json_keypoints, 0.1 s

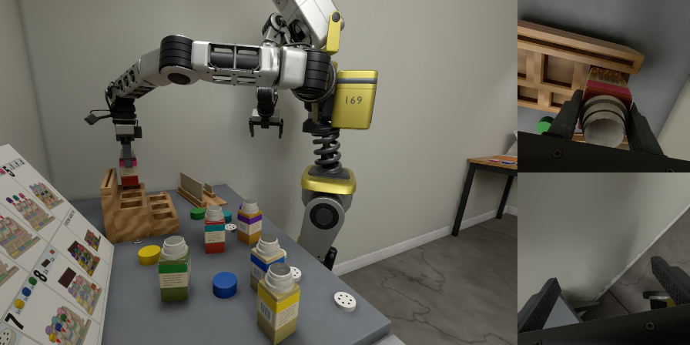R 254 -164 252, 12 -64 -76, -98 -19 0, 110. L 590 255 173, 0 0 -100, 70 -71 -1, 47. Base. Camera -20 835 344, 28 -93 -25, -95 -30 4
{"right": {"points": [239.3, -87.4, 343.7, 318.0, -151.3, 252.3, 190.4, -176.5, 252.6]}, "left": {"points": [590.4, 254.9, 293.5, 613.6, 231.3, 173.3, 566.2, 279.2, 173.6]}, "base": [0.0, 0.0, 0.000]}

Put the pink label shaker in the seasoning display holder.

{"right": {"points": [239.5, -87.6, 343.6, 318.0, -151.5, 252.1, 190.5, -176.6, 252.5]}, "left": {"points": [591.5, 255.3, 294.1, 611.2, 235.3, 174.0, 570.8, 276.0, 174.3]}}
